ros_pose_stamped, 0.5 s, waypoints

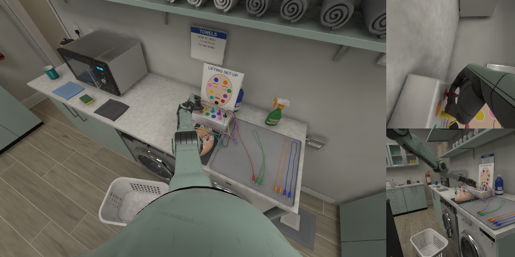R 906 38 89, 44 -70 -57, 86 51 4, 0, tips 20 44 129, 24 68 131, 8 54 76, -14 52 67. Base. Camera 100 8 871, 60 7 -79, 11 -99 0
pose: {position: {x: 0.9060, y: 0.0384, z: 0.0890}, orientation: {x: 0.448, y: 0.764, z: -0.216, w: 0.412}}
gripper: {position: 0.0000}
thumb: {thumb_x: 0.0203, thumb_y: 0.0444, thumb_z: 0.1287}
index: {index_x: 0.0243, index_y: 0.0680, index_z: 0.1313}
middle: {middle_x: 0.0082, middle_y: 0.0542, middle_z: 0.0755}
ring: {ring_x: -0.0142, ring_y: 0.0524, ring_z: 0.0669}
base: {forward: 0.0000, left: 0.0000, turn_left: 0.000}

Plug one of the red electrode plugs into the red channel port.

pose: {position: {x: 0.9020, y: 0.0385, z: 0.0760}, orientation: {x: 0.448, y: 0.766, z: -0.215, w: 0.408}}
gripper: {position: 0.0003}
thumb: {thumb_x: 0.0258, thumb_y: 0.0665, thumb_z: 0.1145}
index: {index_x: 0.0293, index_y: 0.0460, index_z: 0.1153}
middle: {middle_x: 0.0082, middle_y: 0.0542, middle_z: 0.0756}
ring: {ring_x: -0.0144, ring_y: 0.0523, ring_z: 0.0668}
